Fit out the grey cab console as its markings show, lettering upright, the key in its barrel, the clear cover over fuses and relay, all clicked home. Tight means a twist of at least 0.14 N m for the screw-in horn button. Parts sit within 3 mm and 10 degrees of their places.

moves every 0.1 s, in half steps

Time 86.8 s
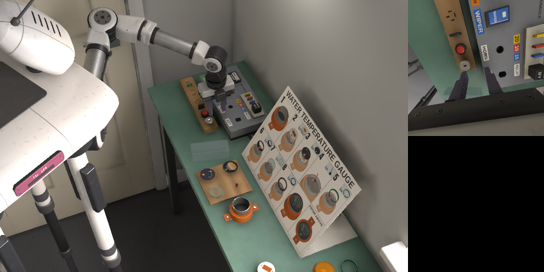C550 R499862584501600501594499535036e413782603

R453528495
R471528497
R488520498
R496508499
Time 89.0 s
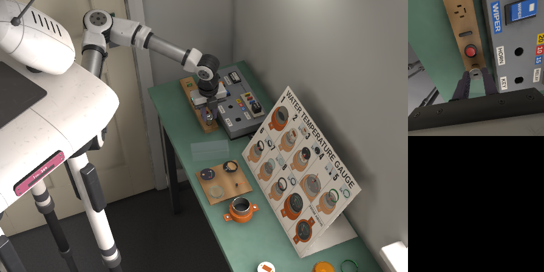C550 R494867584501600501594499534026e409785604

R546436498
R569450494
R584466493
R583484491
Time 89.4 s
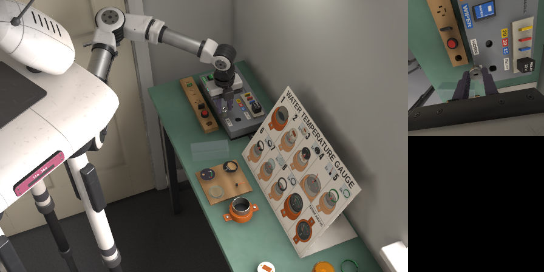C550 R509857583500600500594500535026e420781602

R570498495500498500500
R549512495
R529520498
R513516499
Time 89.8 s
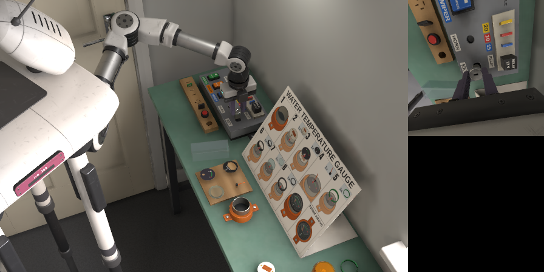C550 R518860582500600500593500536026e430784600

hold
R500500500
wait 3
R500502500
R500504500
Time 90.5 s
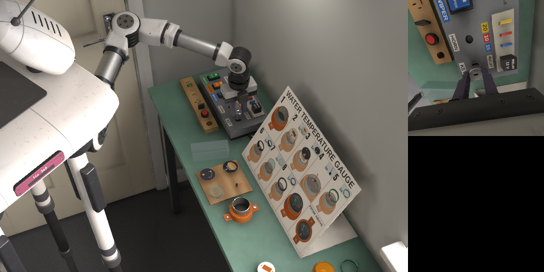C550 R518860582500600500593500536026e431784600

R502508501
R502510501
R500510500
R498510499
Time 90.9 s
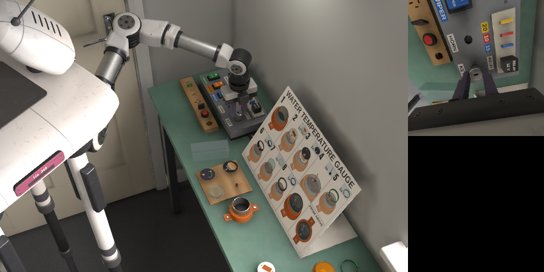C550 R519862582500600500593500536026e431785600

R500510500
R500512500
R500512500
R500512500
